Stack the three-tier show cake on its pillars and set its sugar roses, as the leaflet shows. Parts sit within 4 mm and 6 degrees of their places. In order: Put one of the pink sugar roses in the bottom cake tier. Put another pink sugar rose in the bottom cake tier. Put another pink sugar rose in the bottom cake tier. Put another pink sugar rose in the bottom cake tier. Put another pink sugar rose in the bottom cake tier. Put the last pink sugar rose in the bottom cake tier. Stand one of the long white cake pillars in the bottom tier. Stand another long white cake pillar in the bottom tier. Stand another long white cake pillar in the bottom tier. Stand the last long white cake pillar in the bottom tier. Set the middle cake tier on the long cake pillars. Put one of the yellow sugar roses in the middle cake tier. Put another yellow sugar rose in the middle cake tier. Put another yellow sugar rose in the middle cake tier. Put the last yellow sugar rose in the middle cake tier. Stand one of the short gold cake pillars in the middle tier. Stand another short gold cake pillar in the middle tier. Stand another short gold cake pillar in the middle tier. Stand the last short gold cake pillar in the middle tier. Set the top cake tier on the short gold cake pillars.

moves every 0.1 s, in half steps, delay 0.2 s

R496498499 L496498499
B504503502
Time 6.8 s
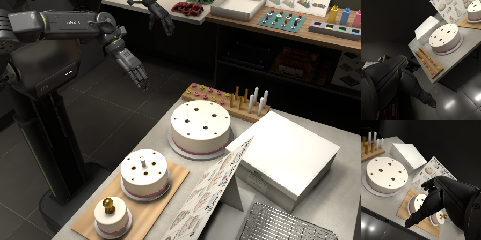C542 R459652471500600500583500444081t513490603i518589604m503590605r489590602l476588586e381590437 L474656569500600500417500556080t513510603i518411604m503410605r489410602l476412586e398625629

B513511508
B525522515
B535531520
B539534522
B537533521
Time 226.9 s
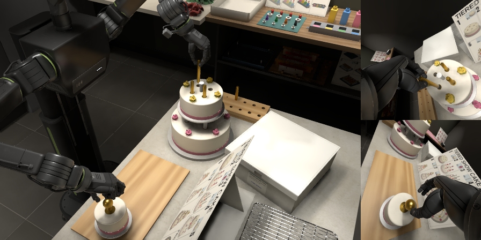C542 R445688381500600500591500541044t513511604i520567605m505568605r492534556l482532550e355638396 L513645487499600500403499525004t513470604i520454605m505454605r492465548l482466543e478593568

hold
L501500504
L500500506
hold
hold
hold
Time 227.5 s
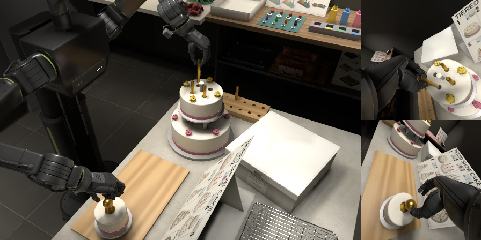C542 R445688381500600500591500541044t513511604i520567605m505568605r492534556l482532550e355638396 L513646487499600500403499525004t513470604i520454605m505454605r492465548l482466543e478594568

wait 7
L497500503
L499506504
L500510502
L501512502
L501512502
L499512504
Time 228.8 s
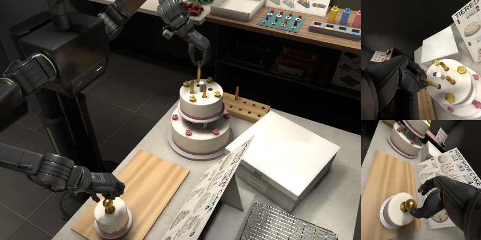C542 R445688381500600500591500540044t513511604i520567605m505568605r492534556l482532550e355638396 L513647487499600500403499525004t513470604i520454605m505454605r492465548l482466543e478594568

L499512504
L499512504
L499514504
L499514504
L499510504
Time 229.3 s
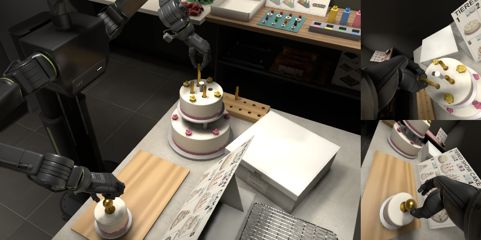C542 R445688381500600500591500541044t513511604i520567605m505568605r492534556l482532550e355638396 L513650487499600500403499525004t513470604i520454605m505454605r492465548l482466543e479595568

L499506504
hold
hold
hold
L497510503
L497522503
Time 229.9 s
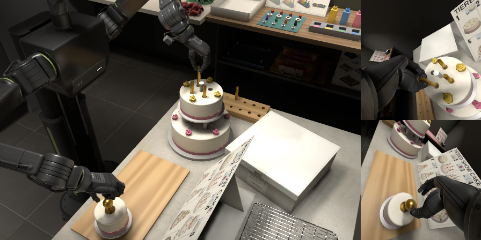C542 R445688381500600500591500540044t513511604i520567605m505568605r492534556l482532550e355638396 L513651487499600500403499525004t513470604i520454605m505454605r492465548l482466543e479595568

L497534503
L500538502e506506491
L500536502
L499530504t500492497i498504498m500504498r500499500l500499500
L497520503t500497499i499501499m500501499l500499500
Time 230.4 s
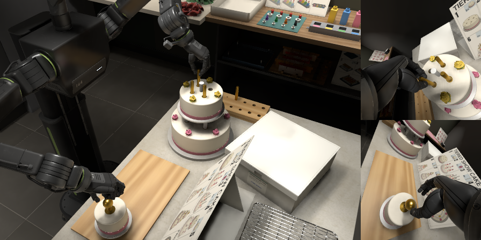C542 R445688381500600500591500540044t513511604i520567605m505568605r492534556l482532550e355638396 L513656487499600500403499525004t513470604i520454605m505454605r492465548l482466543e480597567

Lt500501500i500499500m500499500r500501500l500501500
L499502504t500501500i501499500m500499500r500501500l500501500
Lt500502500i501498500m500498500
Lt500502500i500498500m500498500
Lt500505500i500494500m500492500r500500501l501500501
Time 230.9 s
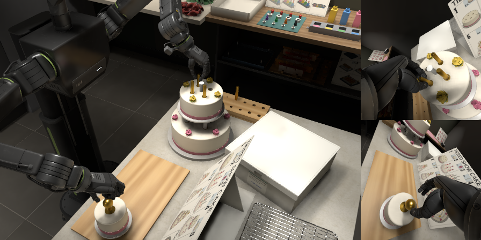C542 R445688381500600500591500540044t513511604i520567605m505568605r492534556l482532550e355638396 L513660487499600500403499525007t513472604i520452605m506452605r492466548l482466543e481597566

Lt500504500m500494500r500500503l500500501
Lt500502500r500501503l501501504
Lr500500505l500501503
Li499499500r500500504
Ll500500501
